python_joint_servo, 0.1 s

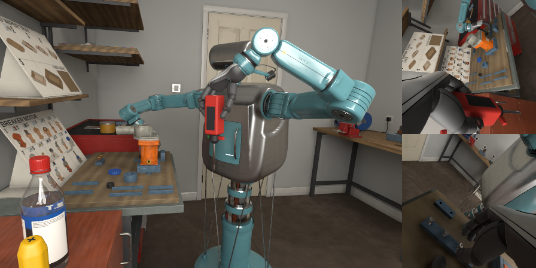R joints 80 71 -82 106 115 -99 -114, 332 -340 67, 0 0 -100, -87 50 0, 24, tips 15 27 125, 24 66 126, 7 66 125. L joints 109 69 -67 111 110 -77 -37, 459 270 325, 35 8 -93, -23 97 0, 36, tips 15 -21 124, 22 -72 126, 5 -72 126. Torso joints 296. Base. Camera 916 751 392, -64 -75 -19, -76 64 3
right.servo_j([1.389, 1.241, -1.428, 1.858, 2.014, -1.722, -1.990])
right.gripper.move(0.024)
right.move_thumb(0.015, 0.027, 0.125)
right.move_index(0.024, 0.066, 0.126)
right.move_middle(0.007, 0.066, 0.125)
left.servo_j([1.894, 1.213, -1.175, 1.937, 1.916, -1.344, -0.643])
left.gripper.move(0.036)
left.move_thumb(0.015, -0.021, 0.124)
left.move_index(0.022, -0.072, 0.126)
left.move_middle(0.005, -0.072, 0.126)
torso.move(0.296)
base.move(0.000, 0.000, 0.000)

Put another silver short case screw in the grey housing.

right.servo_j([1.368, 1.233, -1.434, 1.851, 1.998, -1.702, -2.001])
right.move_thumb(0.015, 0.028, 0.125)
right.move_middle(0.006, 0.066, 0.125)
left.servo_j([1.896, 1.212, -1.174, 1.937, 1.917, -1.346, -0.642])
left.gripper.move(0.021)
left.move_thumb(0.018, -0.047, 0.116)
left.move_index(0.020, -0.053, 0.120)
left.move_middle(0.004, -0.064, 0.124)
